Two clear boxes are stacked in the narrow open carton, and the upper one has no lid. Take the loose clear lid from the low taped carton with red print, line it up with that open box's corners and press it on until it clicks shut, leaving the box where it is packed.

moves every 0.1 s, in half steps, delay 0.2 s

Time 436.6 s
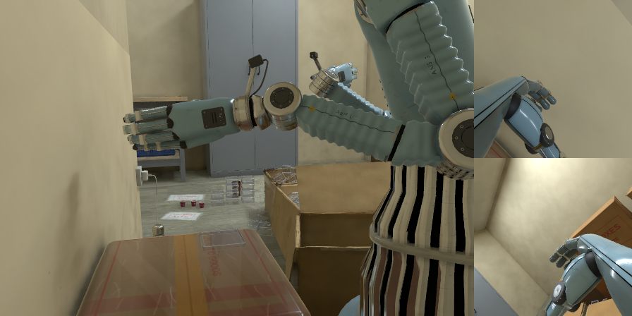C510 R585481594463503593591480536108t516523626i525655627m507655627r489656622l472656603e628529525 L462509435448509585585489552108t516477626i525345627m507345627r489344622l472344603e586520388

hold
L497498485500496500500
L492494463500492500500
L484488441500486500500
L479484420500480500500
L479484409500478500500e496496491
L484484406500476500500e496496489
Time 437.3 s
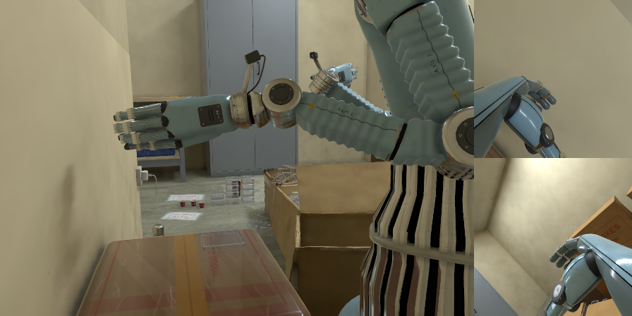C510 R585481594463503593591480536108t516523626i525655627m507655627r489656622l472656603e628529525 L460508424442509581580489559108t516477626i525345627m507345627r489344622l472344603e586520387

L488482405500474500500e497498493
L490482406500474500500e497498495
L496482407500476502500
L500482406500474500500
L507480405500474500500
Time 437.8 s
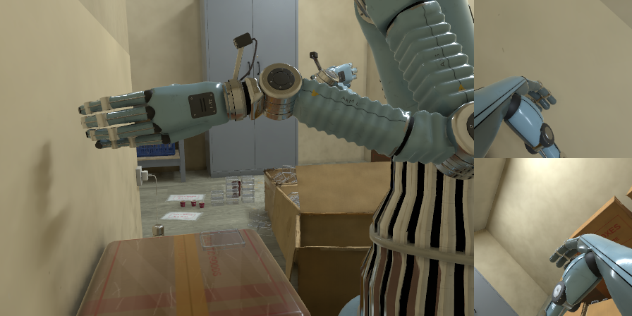C510 R585481594463503593591480536108t516523626i525655627m507655627r489656622l472656603e628529525 L455503397425509566565489575108t516477626i525345627m507345627r489344622l472344603e584518384

L511480406500474502500
L517482405500474502500e503496495
L520484408500474500500e507492489
L526482410500474500500
L530480410500476500500
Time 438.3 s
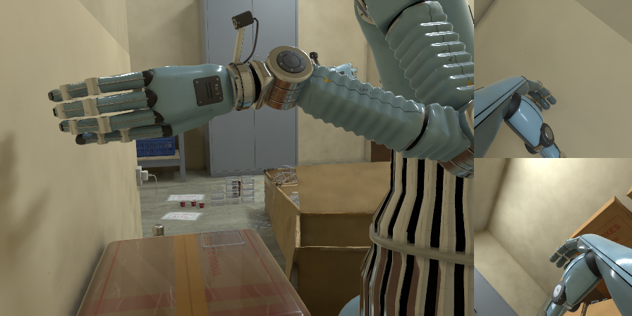C510 R585482594463503593591480536108t516523626i525655627m507655627r489656622l472656603e628529525 L458498370412509546545489589108t516477626i525345627m507345627r489344622l472344603e585517382

L534482411500476500500
L538482412500476500500e511494494
L543484415500476500500e513490495
L547482418500476502500e515490495
L545484426500478502500e513492497
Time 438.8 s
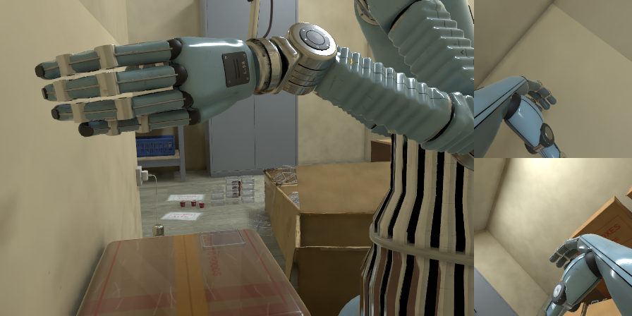C510 R585481594463503593591480536108t516523626i525655627m507655627r489656622l472656603e628529525 L467493344404510525524489596108t516477626i525345627m507345627r489344622l472344603e588514379

L541488435500480500500e511494496
L534490448500484500500e507494497
L525492462500488500500e507496497
L515494477500492500500
hold
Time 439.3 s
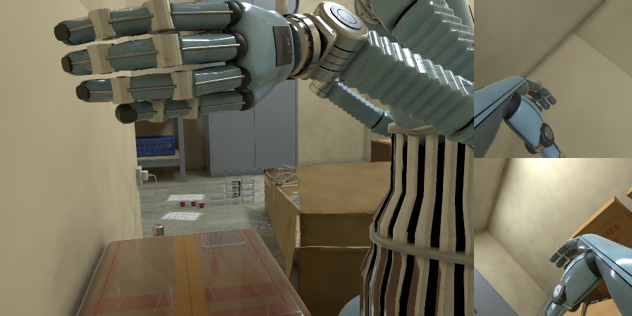C510 R585481594463503593591480536108t516523626i525655627m507655627r489656622l472656603e628529525 L478489325401509508507489599108t516477626i525345627m507345627r489344622l472344603e592511378

L502500498
hold
L500500500
R500498500
R498494498504500499500
R495484497510500500500
R491474494515500499500
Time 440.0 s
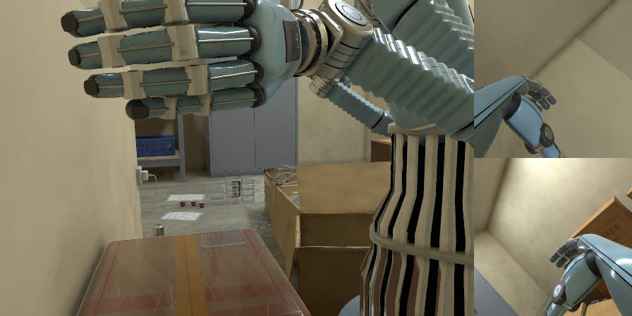C510 R585481594463503593591480536108t516523626i525655627m507655627r489656622l472656603e628529525 L479489323401509506505489599108t516477626i525345627m507345627r489344622l472344603e593511377

R486466491521500497500e492498507
R481458485528500496500e492498508
R474448478534498495500e491498512
R468440470540496495500e490496516
R460436460547494492500e489494520
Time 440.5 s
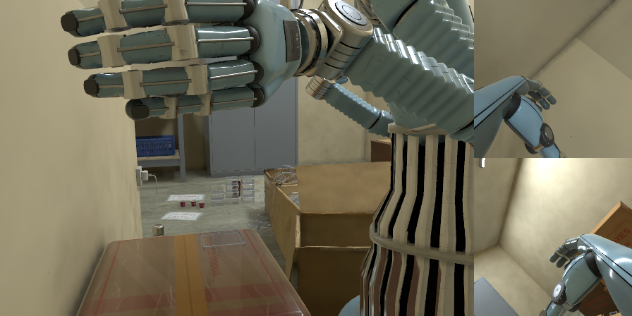C510 R582473591463488592590472532108t516523626i525655627m507655627r489656622l472656603e626528528 L479489323401509506505489599108t516477626i525345627m507345627r489344622l472344603e593511377

R452434448552494489500e489494522
R443432434556492488500e484492525
R434436420561490485500e484490527
R425444405566488480500e486488528
R416456391569486476500e485488530
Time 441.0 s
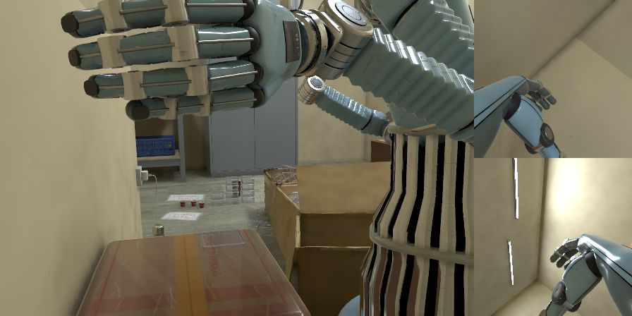C510 R569453577457452577586452519108t516523626i525655627m506655627r489656622l472656603e622527533 L479489323401509505504489599108t516477626i525345627m507345627r489344622l472344603e593511377

R404472376572484471500e482486533
R394494366575484465500e480484535
R384520359577484460500e478480536
R366548354577480449500e471478539
R344572353574478436500e461474536
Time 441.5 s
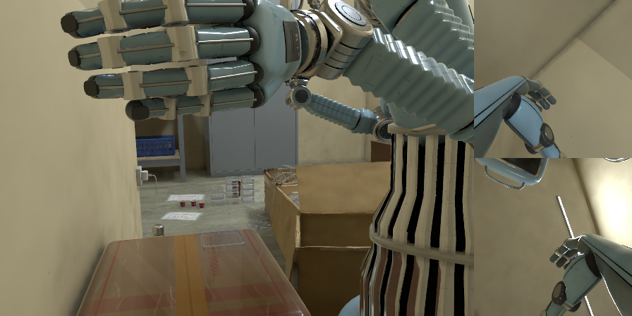C510 R543442543435430529570430488108t516523626i525655627m506655627r489656622l472656603e616523540 L479489323401509505504489599108t516477626i525345627m507345627r489344622l472344603e593511377

R337576374557478427500e450474532
R351558406531480427500e444476522
R372532431507482430500e442480512
R390512441492484433500
R406506442484484435500
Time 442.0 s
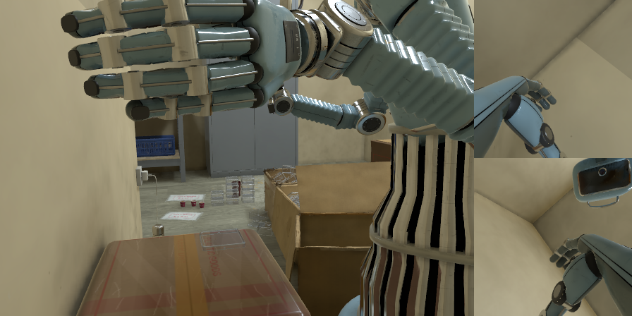C510 R501460505405475483530416455108t516523626i525655627m506655627r489656622l472656603e602518547 L479489323401509505504489599108t516477626i525345627m507345627r489344622l472344603e593511377

R421510440479486436500
R435516434479486436500
R448524431484486435500
R460534430488488436500
R477540429489490438500
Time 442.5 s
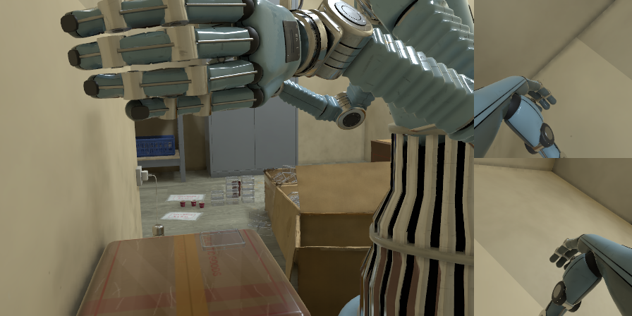C510 R475467487410531468479407469108t516523626i525655627m506655627r489656622l472656603e586513546 L479489323401509505504489599108t516477626i525345627m507345627r489344622l472344603e593511377

R488544432493492441500e457484482
R502548435498492444500e458478487
R514550438502494445500e460478487
R523548444503496448500
R529546451506496452500
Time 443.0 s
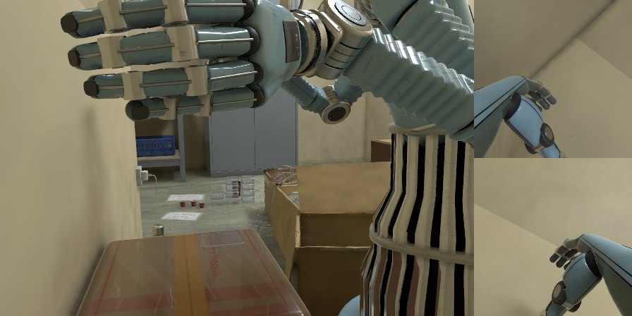C510 R471481468445572457433431472108t516523626i525655627m506655627r489656622l472656603e573508541 L479489323401509505504489599108t516477626i525345627m507345627r489344622l472344603e593511377

R533544460510496457500
R536540467511498461500
R539536474512500466500
R539530480511500470500
R536526487512500474500
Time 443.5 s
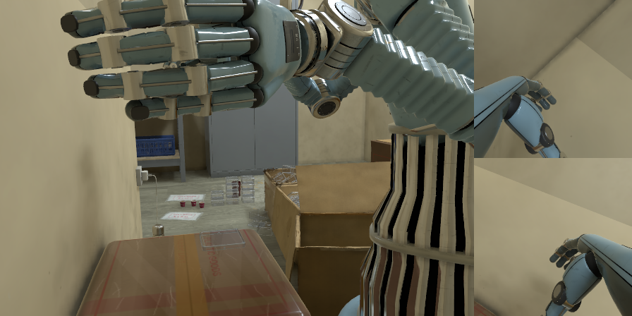C510 R480495456483591462411469466108t516523626i525655627m506655627r489656622l472656603e564503537 L479489323401509505504489599108t516477626i525345627m507345627r489344622l472344603e593511377

R531522490511500476500
R526516492510500482500
R524514495509500486500
R516510500507500489500
R510504500504500493500
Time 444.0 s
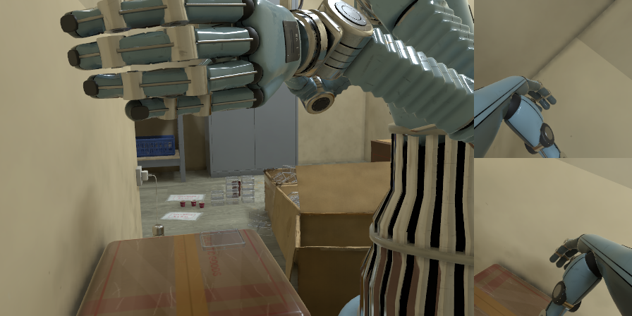C510 R491502452505596472406495465108t516523626i525655627m506655627r489656622l472656603e559499534 L479489323401509506504489599108t516477626i525345627m507345627r489344622l472344603e593511377

hold
hold
R500500500
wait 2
R502502500 L500502500e496510507
R500512500e498518498 L500510500e485532523
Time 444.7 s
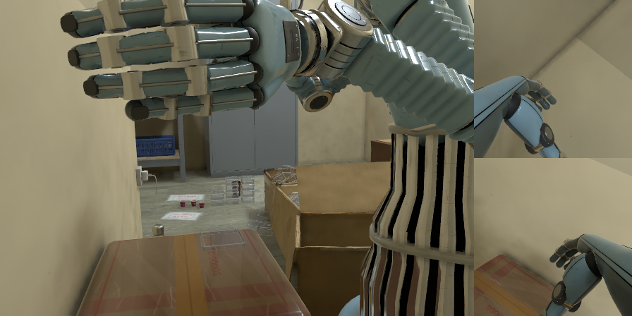C510 R494504452511596475406502465108t516523626i525655627m506655627r489656622l472656603e558498533 L479489323401509506505489599108t516477626i525345627m507345627r489344622l472344603e593511377

R500526502e495536495 L500522502e479550532
R500536502e493552494 L500534502498500500500e476558534
R500544500e493558492 L500542500e478562536
R500554500500500498500e497562493 L500550500500500500500e477562538
R500548500e495556495 L500546500e483554529
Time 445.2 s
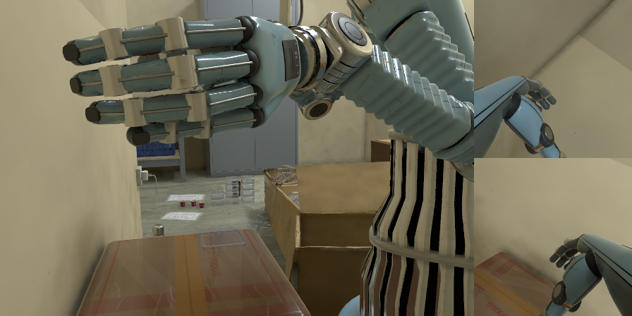C510 R493510452511596475406502465108t516523626i525655627m506655627r489656622l472656603e557506532 L479494323401510506505490599108t516477626i525345627m507345627r489344622l472344603e589520383

R500540500e491552496 L500538502e487546520
R500536498e490550498 L502538500e488544516
R502538498e490552498 L500540500e490544516
R502538500e488552497 L500536500e491540512
R500538500e489552495 L500536502e491540512
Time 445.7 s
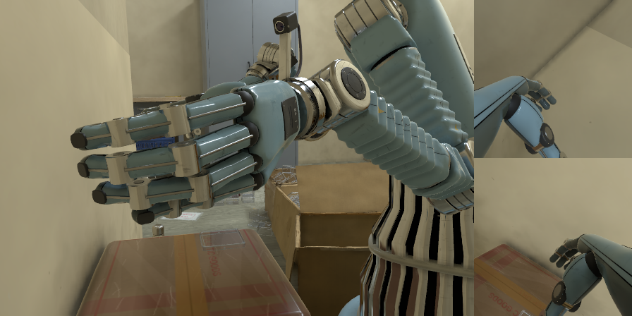C510 R493523452512596475406502465108t516523626i525655627m506655627r489656622l472656603e555521531 L479507323401510506505490599108t516477626i525345627m507345627r489344622l472344603e585534391

R500538500e491552496 L502538500e491540514
R500538500e491552496 L502538498e491540514
R500536500e489550495 L500536500e492540510
R502536500e489552493 L500538500e493540511
R502540500e492554492 L502540500e493542515
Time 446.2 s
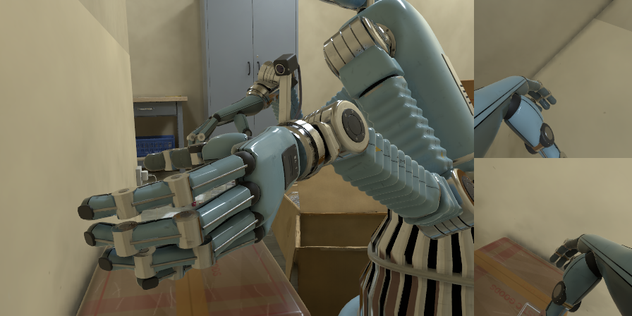C510 R493534452512596475406502465108t516523626i525655627m506655627r489656622l472656603e553536529 L479518323401510506505490599108t516477626i525345627m507345627r489344622l472344603e582546394

R500538498e492552492 L502540500e491540512
R500534498e492550490 L500536498e491540512
R500528500e490548488 L500532498e490538510
R502520500500500502500e485542484 L502522498e490534506
R502506498502500502500e491524486 L502510500502500502500e490524506
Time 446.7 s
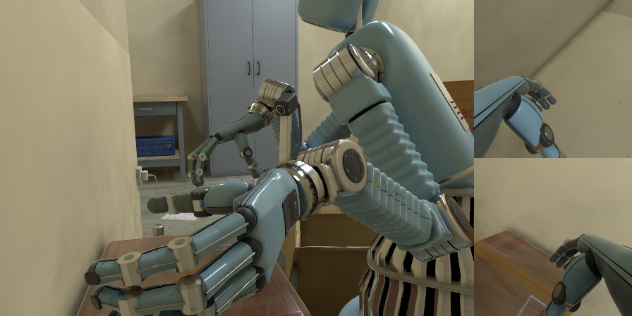C510 R494544452512596475406502465108t516523626i525655627m506655627r489656622l472656603e550550527 L479529323401510506505490599108t516477626i525345627m507345627r489344622l472344603e580557398

Re498506491
hold
hold
hold
Rt500502500i501507497m500506499r499506498l498503497
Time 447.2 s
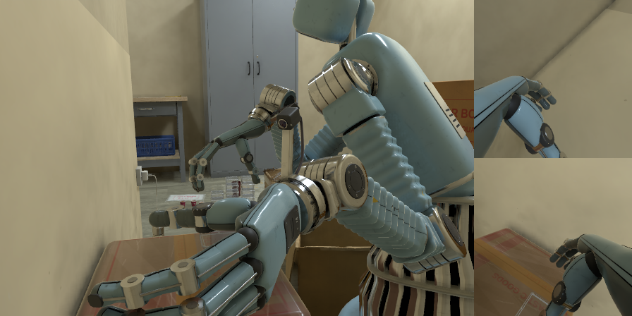C510 R494546452510596476406501465108t516523626i525655627m506655627r489656622l472656603e548556524 L479532323401509506505489599108t516477626i525345627m507345627r489344622l472344603e578562399

Rt498508502i501510495m500510497r498509496l496503498
Ri501510495
Rt498507502i500510495m499507498r499506498l498503498
Rt500505501i500510494m499505499r500504499l499503497
Rt500504501i501510494r500503499l499503497
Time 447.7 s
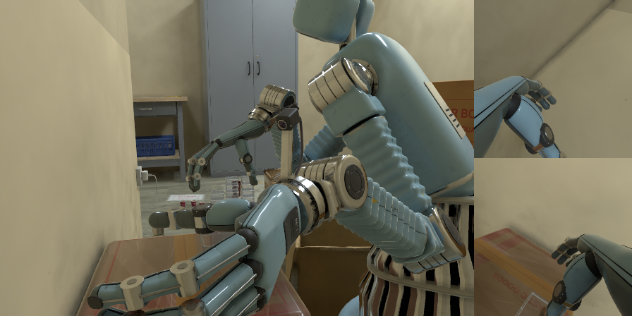C510 R494547452511596476406502465108t514529628i526665623m507664625r487664619l468658601e548556524 L479532323401509506505489599108t516477626i525345627m507345627r489344622l472344603e578562399

Rt500505501i501508495m500504500r500503499
Rt500506501i501505497r500503499l499503497
Rt500502500i500504497m500503500r500503500l499503497
Rt500502500i500504498m500504500r500503500l499503497
Rt501502500r500503499l499503497
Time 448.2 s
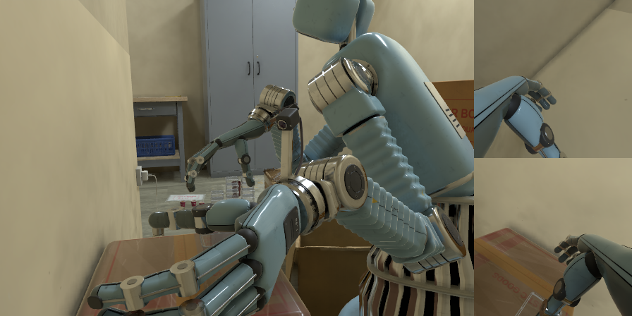C510 R494547452511596476406502465108t514537630i527678615m506671624r487670618l467662598e548556524 L479532323401509506505489599108t516477626i525345627m507345627r489344622l472344603e578562399

Rt501502499m500504499l499503497
R500504500t500501500l500501499
R501520504t500501500l500501499e507504522
R503542507t500501500m500501500l500501499e514504546
R502564509t500501500e521502562
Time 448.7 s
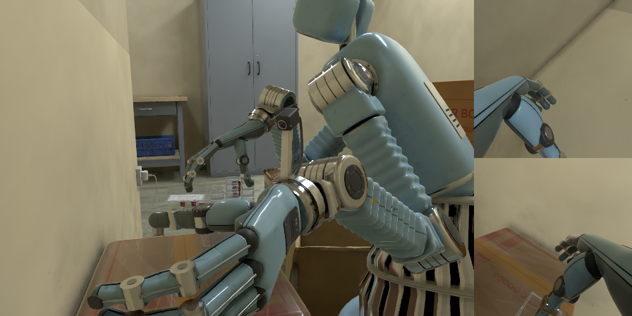C510 R494549452511596476406502465108t515539629i527682613m506676623r487673617l466665594e549556526 L479532323401509506505489599108t516477626i525345627m507345627r489344622l472344603e578562399

R503580513m500501500l499501499e537514553
R503586513t500501500m500501500l499501499e552528534
R502584509m500501500e553530520
R503566505t500501500m500501500l500501499e540522513
R502542502m500501500l500501499
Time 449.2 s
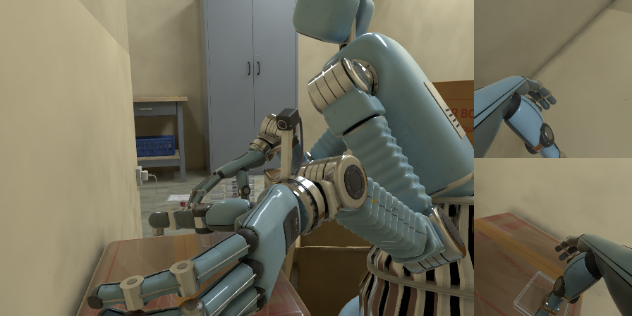C510 R494568455511596476406502465108t515540629i527682613m506678623r487673617l465666592e556559537 L479532323401509506505489599108t516477626i525345627m507345627r489344622l472344603e578562399

R502520500
Rt500501500l500501499
R500500502l500501499
hold
R500498500t500501500l500501499
hold
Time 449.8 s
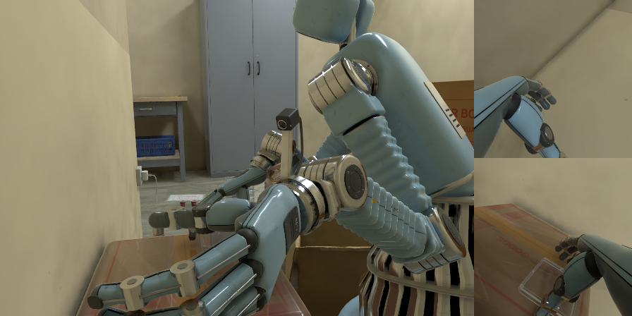C510 R494576456511596476406502465108t515541629i527682613m506679623r487673617l465668591e563563538 L479532323401509506505489599108t516477626i525345627m507345627r489344622l472344603e578562399

R500500500
R500504500t500501500
R500506500
R500506500
R502506500t500501500
R502506500
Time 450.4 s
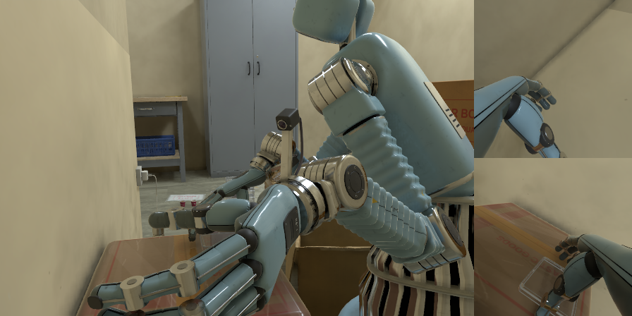C510 R494577455511596476406502465108t515542629i527682613m506679623r487673617l465668590e563563538 L479532323401509506505489599108t516477626i525345627m507345627r489344622l472344603e578562399

R500506500
R500506500t500501500
R500506500
R500506500
R502506500t500501500
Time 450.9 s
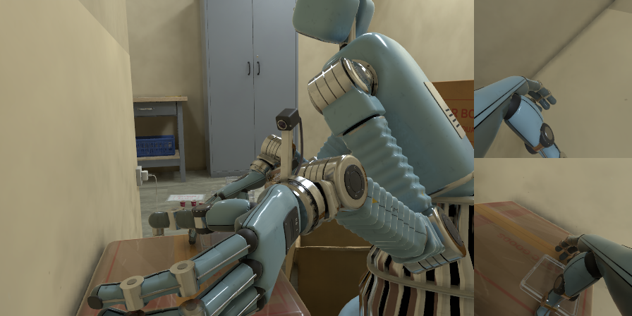C510 R494579455511596476406502465108t515544629i527682613m506679623r487673617l465668590e564563539 L479532323401509506505489599108t516477626i525345627m507345627r489344622l472344603e578562399

R502508500
R500508500
R500500500
Rm501500500
hold
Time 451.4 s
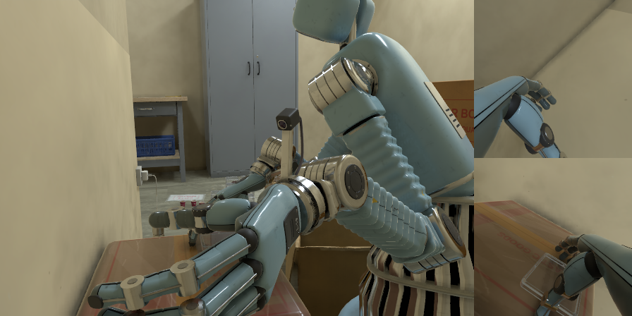C510 R494580455511596476406502465108t516544629i527682613m506679623r487673617l465668590e565564539 L479532323401509506505489599108t516477626i525345627m507345627r489344622l472344603e578562399

hold
hold
Rm499500500
hold
R506496501
R510494502498500498500
R508496500
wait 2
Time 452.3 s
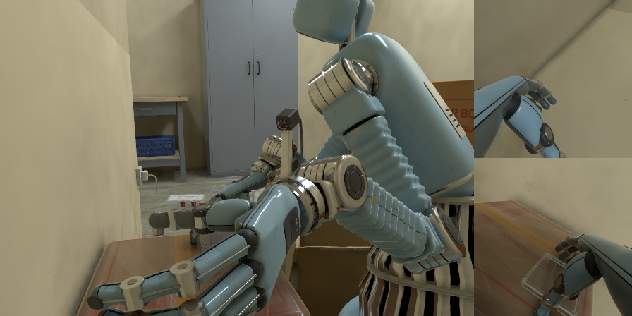C510 R495579456512596475406502465108t516545629i527682613m506679623r487673617l465668590e565564539 L479532323401509506505489599108t516477626i525345627m507345627r489344622l472344603e578562399

hold
Rt500501500
Rt498504500
Rt498508500
Rt498508500
Rt498508500
Rt499507500
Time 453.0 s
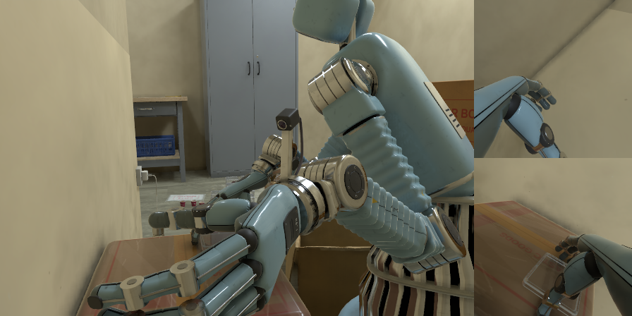C510 R496579456512596475406503465108t514550629i527682613m506679623r487673617l465668590e565564539 L479532323401509506505489599108t516477626i525345627m507345627r489344622l472344603e578562399

Rt500507500
Rt501507500
Rt501507500
Rt501507500
Rt501507499
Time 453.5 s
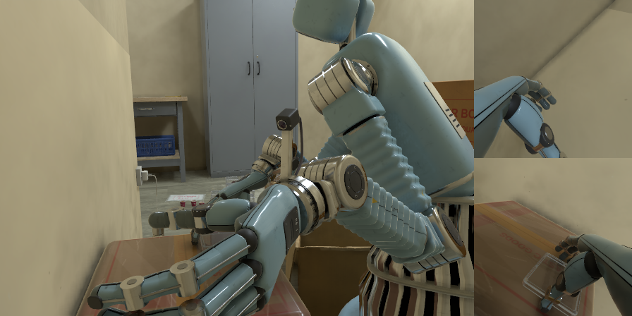C510 R496579456512596475406503465103t513560629i527682613m506679623r487673617l465668590e565564539 L479532323401509506505489599108t516477626i525345627m507345627r489344622l472344603e578562399

Rt501507499
Rt501507499r500500501
Rt500507499
Rm501499501
Rm501497502r501496503
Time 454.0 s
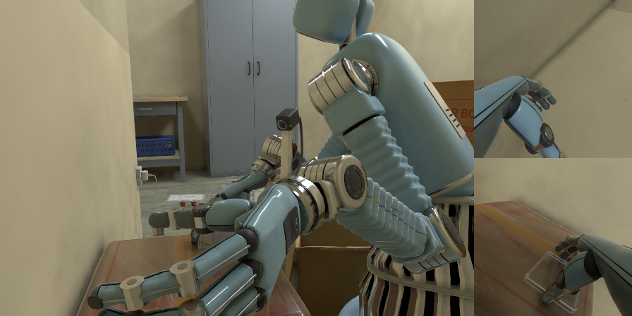C510 R496579456512596475406503465095t515569629i527682613m506680623r486675616l465668590e565564539 L479532323401509506505489599108t516477626i525345627m507345627r489344622l472344603e578562399

hold
Rm501496502
hold
Rm501496502
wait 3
R500494500
R500488500
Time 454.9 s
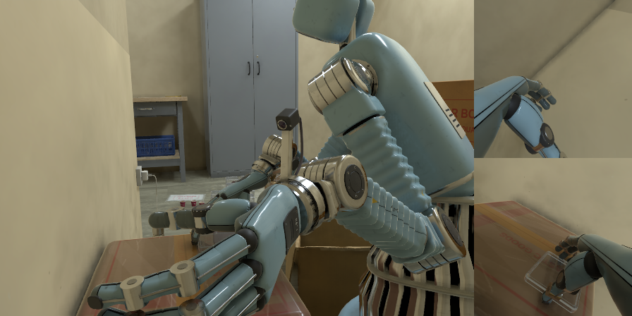C510 R496579456512596475406503465094t514570629i527682613m507679623r487675616l465668590e565564539 L479532323401509506505489599108t516477626i525345627m507345627r489344622l472344603e578562399

R500484500
R502482500
R502488500
hold
hold
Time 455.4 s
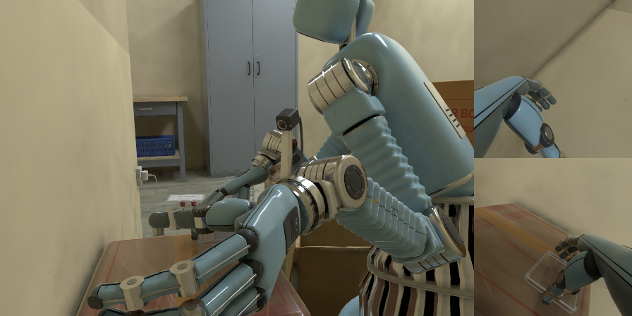C510 R496575456512596475406503465094t514570629i527682613m507679623r487675617l465668590e563563538 L479532323401509506505489599108t516477626i525345627m507345627r489344622l472344603e578562399

R496498526502508500500
R494496554502514500500
R492494580500520500500
R491494598500524500500
R489492604500526500500
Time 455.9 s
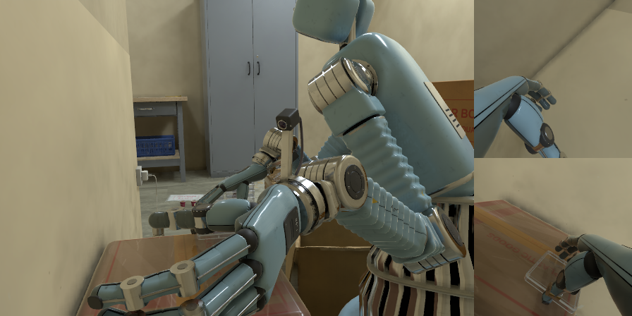C510 R495575464510596475404503472094t514569629i527682613m507679623r487675617l465668590e565563541 L479532323401509506505489599108t516477626i525345627m507345627r489344622l472344603e578562399

R491494607500528500500e535492547
R493496607502528498500e535488545
R495498605502526498500e538490539
R497500604502526500500e543490536
R501504607502528500500e546492535
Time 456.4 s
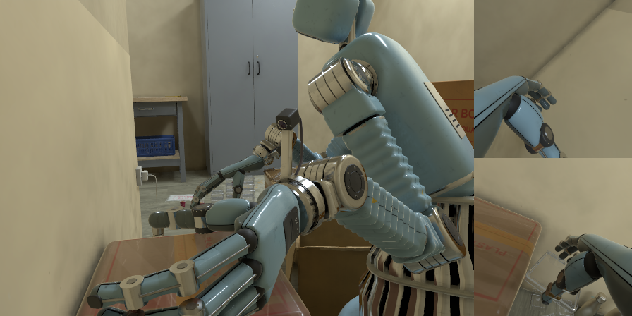C510 R492573493503596473400503498094t514569629i527682613m507679623r487675617l465668590e576562553 L479532323401509506505489599108t516477626i525345627m507345627r489344622l472344603e578562399

R505506608502528500500e548490531
R510510605500528498500
R514512603500528500500
R518516602502528500500
R522520603502526500500
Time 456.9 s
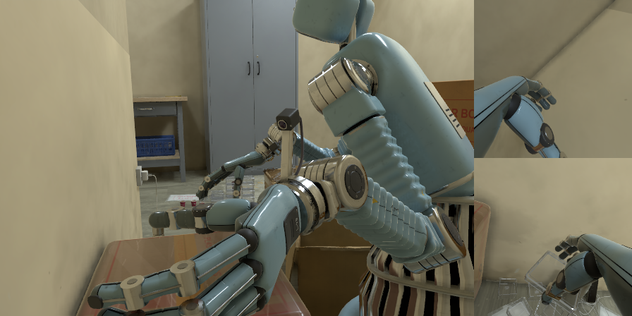C510 R493575523497596473403503524094t514569629i527682613m507679623r487675617l465668590e589559563 L479532323401509506505489599108t516477626i525345627m507345627r489344622l472344603e578562399

R525520602502526500500e555486518
R529520599502528498500e552486514
R534520596502528498500e554488508
R540520595502528500500
R547520594502528500500
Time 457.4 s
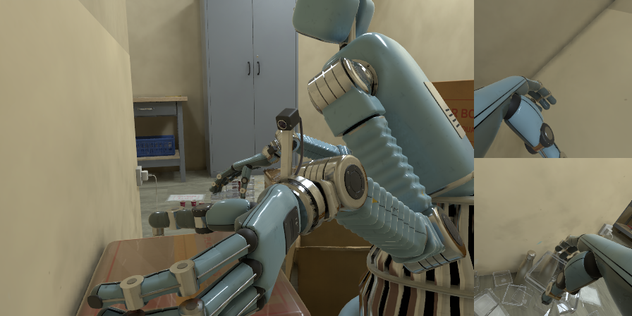C510 R499580551490597476413503549094t514569629i527682613m507679623r487675617l465668590e605556568 L479532323401509506505489599108t516477626i525345627m507345627r489344622l472344603e578562399

R551520591502528500500
R554522588500528498500
R559522585500528498500e552486497
R564520582502528500500
R571520575502528500500
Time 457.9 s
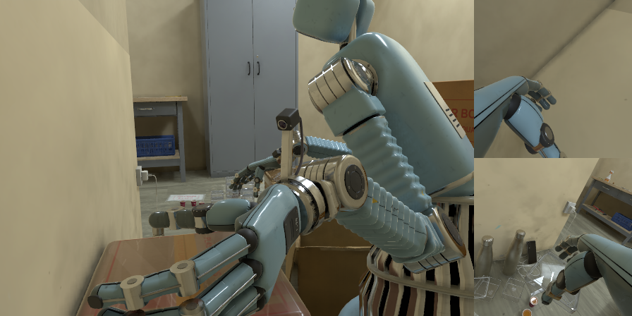C510 R513586577485597479429503570094t514569629i527682613m507679623r487675617l465668590e621553567 L479532323401509506505489599108t516477626i525345627m507345627r489344622l472344603e578562399

R577520566502528498500
R586520554502530498500
R594520539502532500500e560494462
R600518522500532500500e564494453
R603516506500530498500e564498442
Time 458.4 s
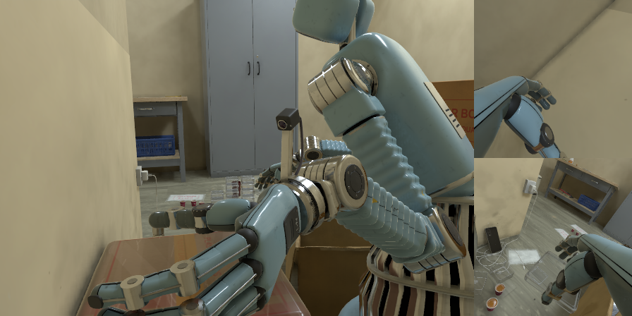C510 R534592596479597486451502587094t514569629i527682613m507679623r487675617l465668590e637550562 L479532323401509506505489599108t516477626i525345627m507345627r489344622l472344603e578562399

R604516492500530498500e564498432
R604516482500528498500e560496423
R601522477500530498500e554498416
R597536477500530498500e542502413
R584554480500526500500e529506416
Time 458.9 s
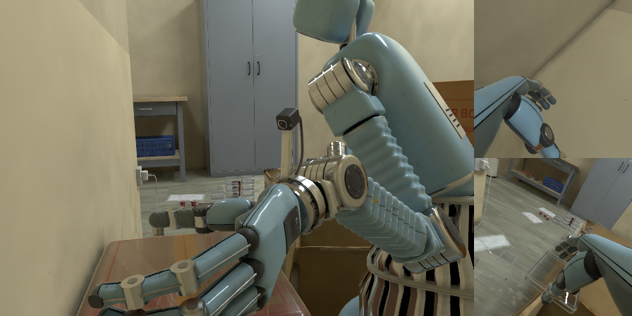C510 R563596596477597493477502597094t514569629i527682613m507679623r487675617l465668590e655548545 L479532323401509506505489599108t516477626i525345627m507345627r489344622l472344603e578562399

R569572483500520500500e514510425
R550588487500512498500e502514443
R533598491e489520459
R515604495e474532470
R505602497e464538478
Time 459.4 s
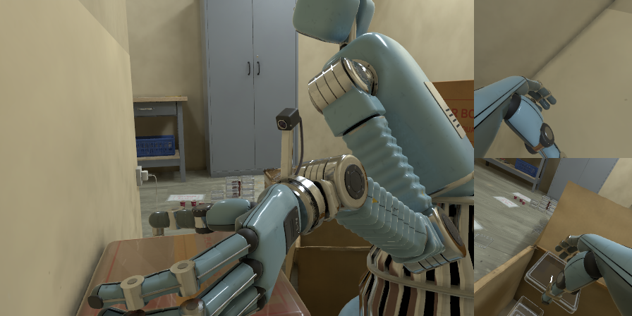C510 R583615592476597497496502600094t514569629i527682613m507679623r487675617l465668590e662550525 L479532323401509506505489599108t516477626i525345627m507345627r489344622l472344603e578562399

R500592500e461538483
R498576500e462532487
R498560500e469526491
R498544500
R498524500
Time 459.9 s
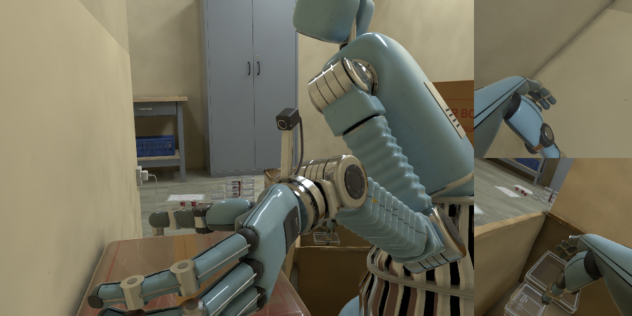C510 R584642592476597497495502600094t514569629i527682613m507679623r487675617l465668590e652560518 L479532323401509506505489599108t516477626i525345627m507345627r489344622l472344603e578562399

hold
R500498500500500500500
hold
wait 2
R496512509
R492526519
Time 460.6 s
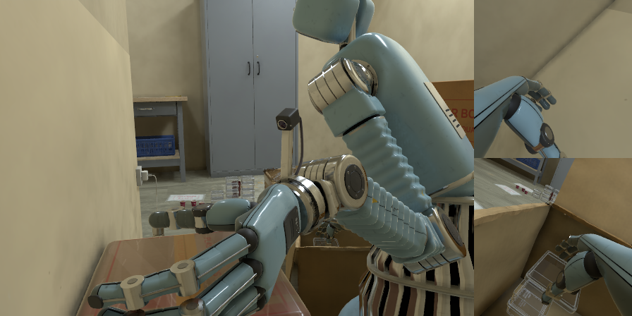C510 R584645592476597497496502600094t514569629i527682613m507679623r487675617l465668590e650562518 L479532323401509506505489599108t516477626i525345627m507345627r489344622l472344603e578562399

R486538526
R483546529
R484554527
R489554520
R495544511
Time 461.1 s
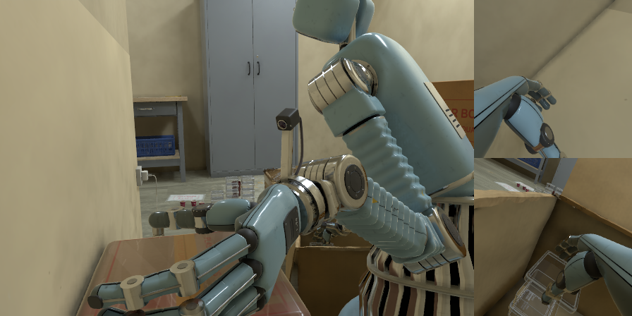C510 R581653597476597497495502600094t514569629i527682613m507679623r487675617l465668590e642566521 L479532323401509506505489599108t516477626i525345627m507345627r489344622l472344603e578562399

R497530503
R500514500
Re499498504
hold
hold
